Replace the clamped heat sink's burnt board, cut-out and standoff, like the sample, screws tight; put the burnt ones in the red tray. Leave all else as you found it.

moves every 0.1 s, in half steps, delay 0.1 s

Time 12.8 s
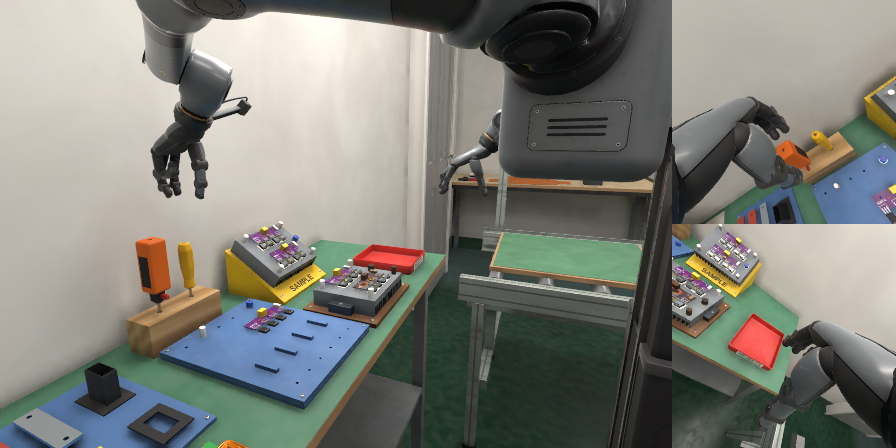C514 R592546531500600501415500553096t517487622i529606623m506607625r482607621e676505456 L423529437500600500588500453056t517490624i527417625m506417625r487460567e475463344

L429560490
L446562509501498502500
L461552516
L476534515501498502500
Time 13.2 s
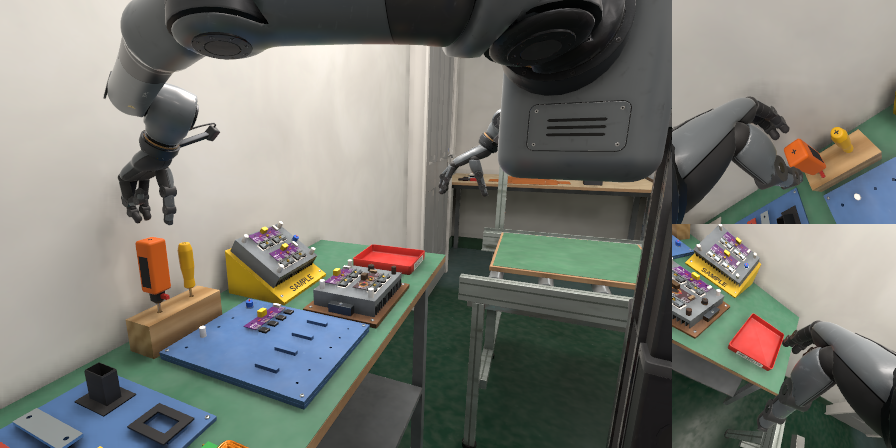C514 R591546531500600501415500553096t517487622i529606623m506607625r482607621e676505456 L409541436500600500589500455057t517490624i527417625m506417625r487460567e474471348

L489518508
L497508504
hold
L501500502
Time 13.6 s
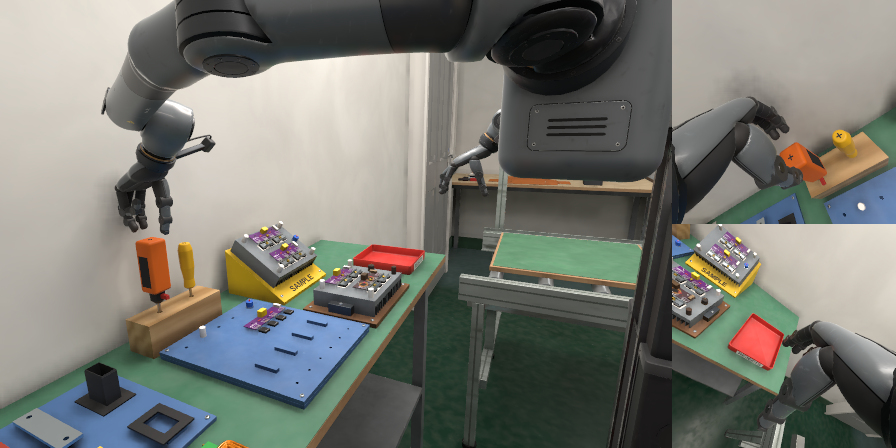C514 R592546531500600501415500553096t517487622i529606623m506607625r482607621e676505456 L407545437500600500590500455057t517490624i527417625m506417625r487460567e474474353

hold
hold
L499506498500498500500
L499516494500496500500
L498536492500494500500
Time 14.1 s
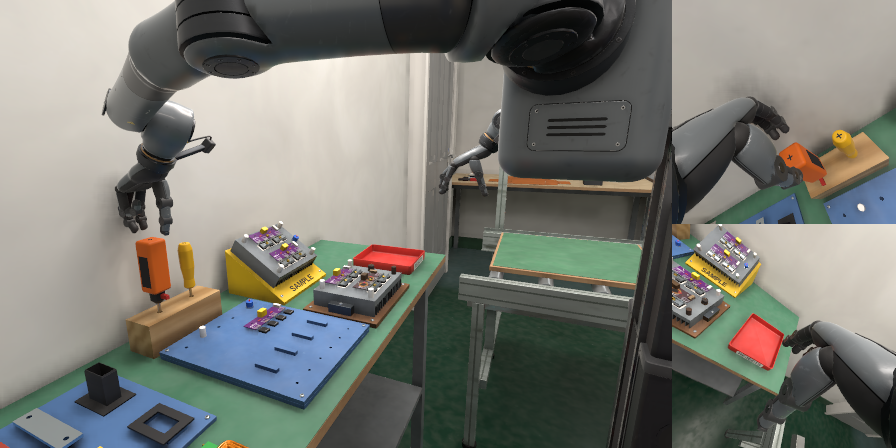C514 R592546531500600501415500553096t517487622i529606623m506607625r482607621e676505456 L407546437500600501590500456057t517490624i527417625m506417625r487460567e474474353

L497550490500494500500
L497556495500494500500
L497552499
L500540500
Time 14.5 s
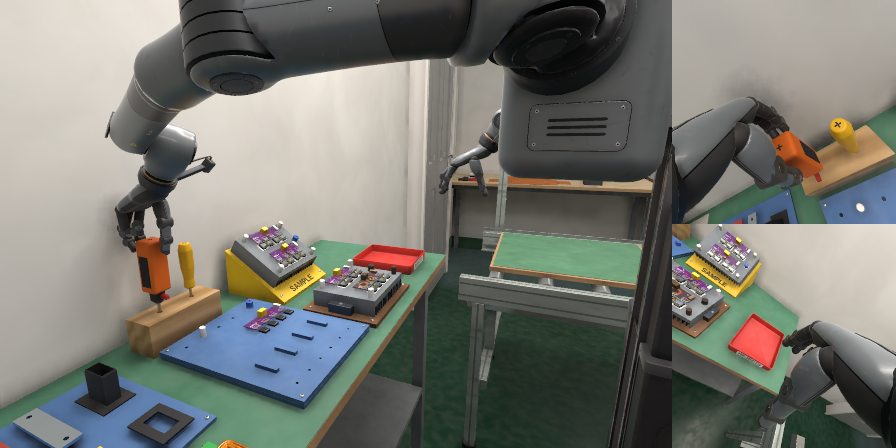C514 R592546531500600501415500553096t517487622i529606623m506607625r482607621e676505456 L406556436500600501592500460057t517490624i527417625m506417625r487460567e474478354

L502524499
L501510497
hold
L500500500
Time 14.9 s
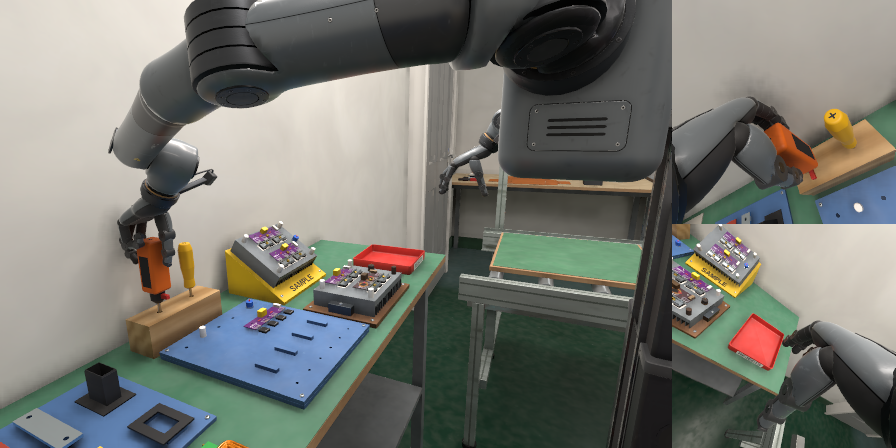C514 R592546531500600501415500553096t517487622i529606623m506607625r482607621e676505456 L406561435500600500592500460057t517490624i527417625m506417625r487460567e475481356

hold
Rt500502501i500498501m500497500r500497500 Lt500497500i500502500m500503500
Rt500508502i499492501m500492500r501492500 Lt500494500i500505500m500505500
Rt500511501i499489501m500488500r501488500 Lm500505500
Rt500511501i499488500m500488500r501489500 Lt500496500i500505500m500505500
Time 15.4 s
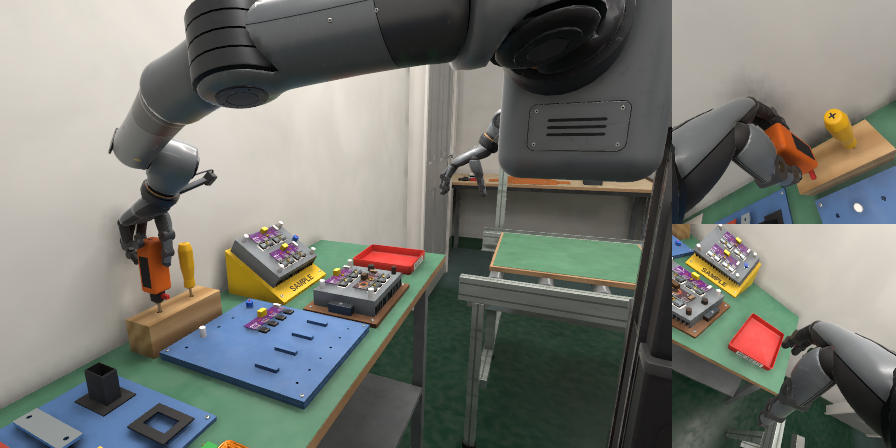C514 R592546531500600501415500553091t517493623i528599625m506601625r483601621e676505456 L406561436500600500592500460049t517486624i527420625m506420625r487460567e475481356

Rt500505501i500498500m500499500r500495500 Lt500496500i500505500m500505500
Rt501524500i499488501m500494500r500496500 Li500505500m500505500
Rt500503500i500497500m500496500r500497500 Lt500496500i499506500m500502500
Lt500501500i499506500m500499500
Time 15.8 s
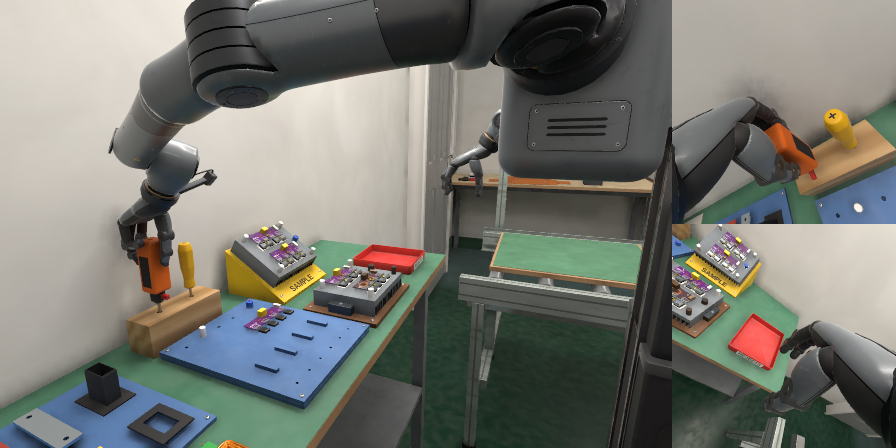C514 R592546531500600501415500553063t517511625i527588626m506592625r483592621e676505456 L406561436500600500592500460040t517482624i526426625m506425625r487460567e475481356

Lt500491499i500504499m500505499
Rt500497499 Lt503470491i499514496m500515495r500500498
Lt505453480i498523492m500523491r500500497
Lt507449475i498526491m500525489r500500497
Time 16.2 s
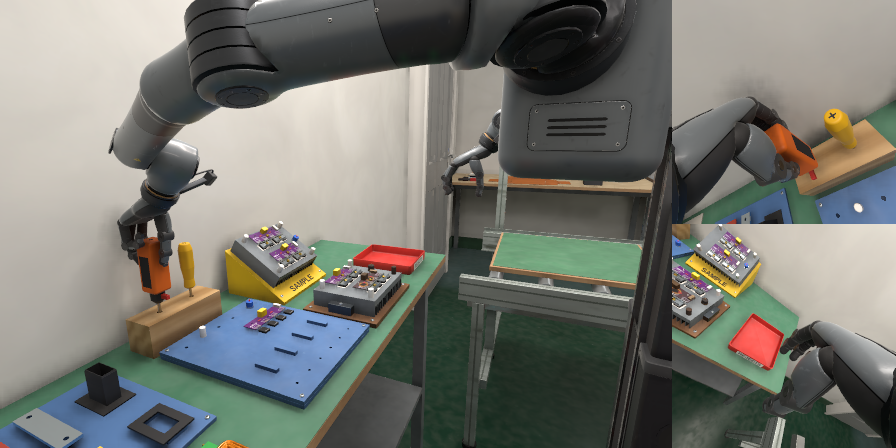C514 R592546531500600501415500553070t517504624i527590625m506590625r484590621e676505456 L406561436500600500592500460036t517480623i526428625m506427624r487460566e475481356

L500496500t507449475i498528490m500527489r500500497
L500490500i498529490r500500497
L500478500r500500497
L500456500r500500497
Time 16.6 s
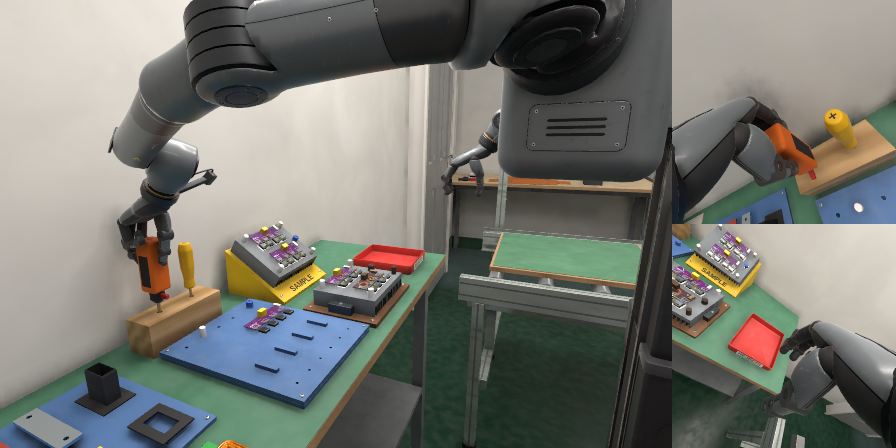C514 R591546531500600501415500553070t517504623i527590625m506590625r484590621e676505456 L406560436500600500592500460035t516479623i526428625m506426624r487460562e475481356

L500438500
L501424502m500528488r500499497
L503422501
L512432501
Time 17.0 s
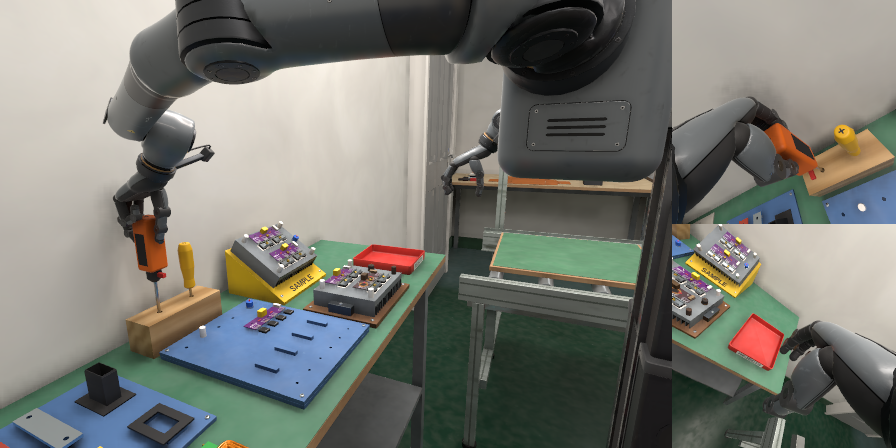C514 R592546531500600501415500553070t517504623i527590625m506590625r484590621e676505456 L406547436500600501592500460035t516479623i526428625m506426625r487459558e474476353

L523450501r500499499
L546470505499502498500
L572488507
L593496509
